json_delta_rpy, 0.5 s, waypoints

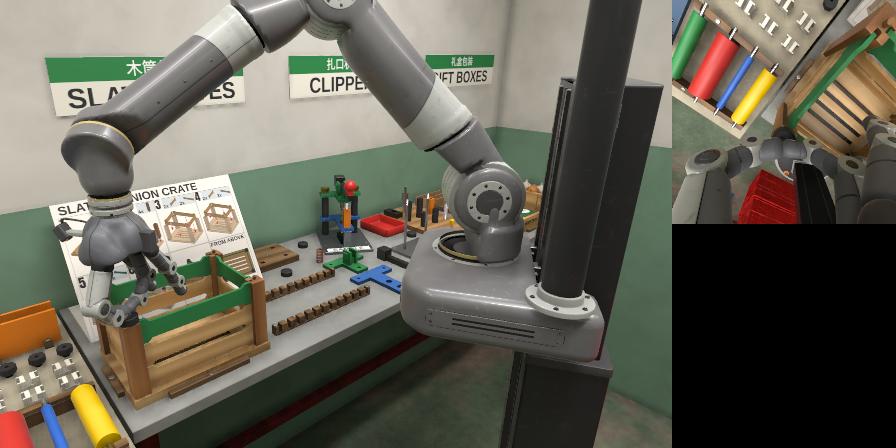R 578 277 171, 1 1 -100, 8 -100 -1, 0, tips 0 -12 154, 30 107 170, 0 6 156, -30 107 170. Base. Camera 54 801 570, 29 -89 -34, -95 -31 0

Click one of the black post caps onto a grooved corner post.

{"arm": {"position": {"x": -3.2, "y": -6.3, "z": 20.0}, "rotation": {"roll": -1.1, "pitch": 0.6, "yaw": -0.1}, "grip": 0.22, "thumb": {"thumb_x": 0.0, "thumb_y": -20.5, "thumb_z": 3.8}, "index": {"index_x": 0.0, "index_y": 16.2, "index_z": -12.8}, "middle": {"middle_x": 0.0, "middle_y": 24.4, "middle_z": 3.9}, "ring": {"ring_x": 0.0, "ring_y": 17.0, "ring_z": -13.7}}, "base": {"forward": 0.0, "left": 0.0, "turn_left": 0.1}}
